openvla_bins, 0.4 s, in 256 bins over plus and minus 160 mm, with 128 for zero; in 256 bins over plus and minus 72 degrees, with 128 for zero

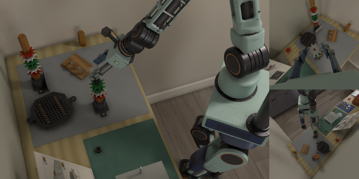R -140 -78 1315, -61 32 72, 24 -80 55, 61. Base. Camera 2111, 0 -56 -83

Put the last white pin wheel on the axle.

128 138 143 128 128 128 102 128 128 128
